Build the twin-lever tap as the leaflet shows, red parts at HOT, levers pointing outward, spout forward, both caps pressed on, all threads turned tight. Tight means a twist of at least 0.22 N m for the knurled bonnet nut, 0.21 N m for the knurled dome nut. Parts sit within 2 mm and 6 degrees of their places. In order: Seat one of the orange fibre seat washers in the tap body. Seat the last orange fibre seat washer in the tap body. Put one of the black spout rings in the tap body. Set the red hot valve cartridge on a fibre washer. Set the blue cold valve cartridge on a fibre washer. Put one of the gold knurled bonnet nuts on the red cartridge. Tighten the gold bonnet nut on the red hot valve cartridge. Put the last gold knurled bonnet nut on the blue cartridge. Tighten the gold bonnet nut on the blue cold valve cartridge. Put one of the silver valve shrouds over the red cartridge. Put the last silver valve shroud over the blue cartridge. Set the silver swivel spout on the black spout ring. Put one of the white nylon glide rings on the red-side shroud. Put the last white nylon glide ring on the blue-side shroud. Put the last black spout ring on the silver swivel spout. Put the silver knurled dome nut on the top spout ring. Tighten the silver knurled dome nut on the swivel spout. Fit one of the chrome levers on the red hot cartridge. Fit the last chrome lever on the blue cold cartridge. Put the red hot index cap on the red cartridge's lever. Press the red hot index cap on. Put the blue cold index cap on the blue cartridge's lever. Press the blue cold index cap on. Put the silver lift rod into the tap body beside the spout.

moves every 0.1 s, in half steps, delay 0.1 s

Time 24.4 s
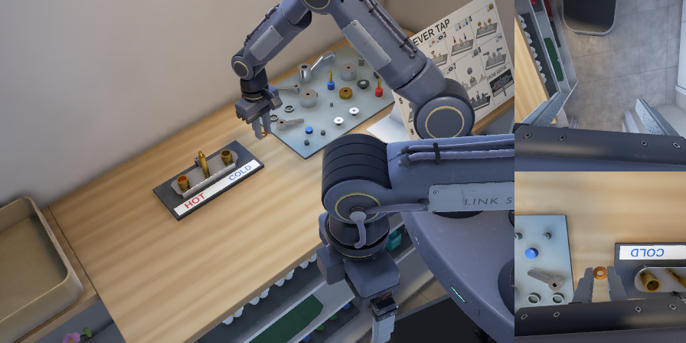C545 R467721499501600500423501436020e515608469 L512649332500600500536500407110e590587324

R407504476500508503500
R420512480499506501500
R433518484499504501500
R459524491501504501500
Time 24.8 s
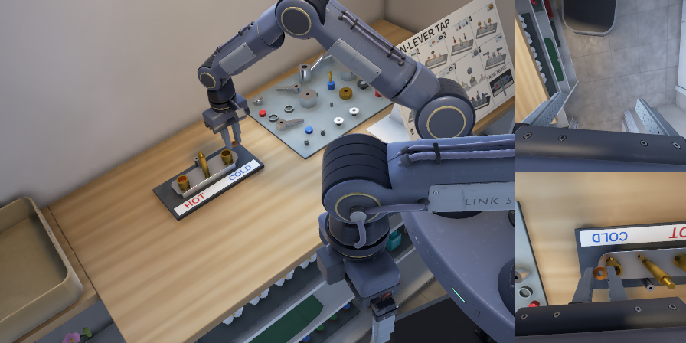C545 R449724495501600500420500439020e505618466 L512650332500600500536500407110e590587324

R480524495501504501500
R493514496
hold
hold
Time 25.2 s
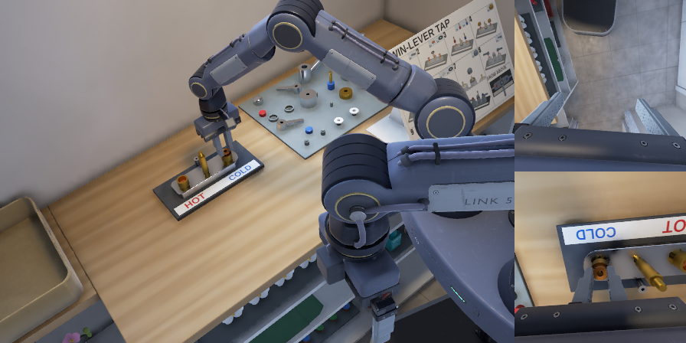C545 R446727494500600500419500441020e502621466 L512649332500600500536500407110e590587324

hold
R503498500
hold
R503502500
R501504501
R500506500
R501506499500500500510
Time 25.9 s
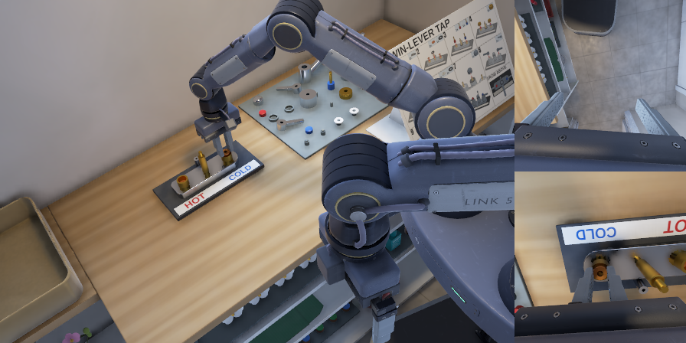C545 R446729494500600500419500441020e501622466 L512649332500600500536500407110e590587324

hold
R503500500
hold
hold
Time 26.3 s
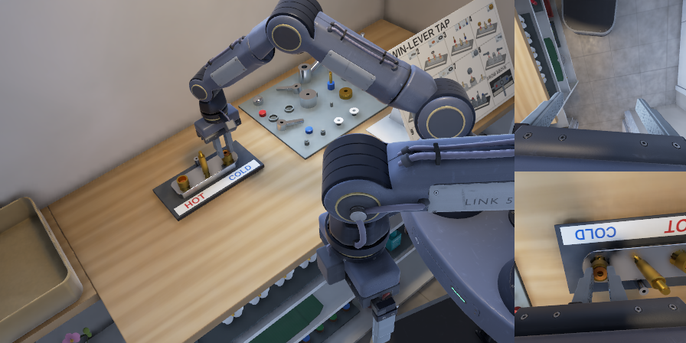C545 R446729494500600500419500441025e501622466 L512649332500600500536500407110e590587324

hold
hold
hold
R506486500500500500522
R513472507
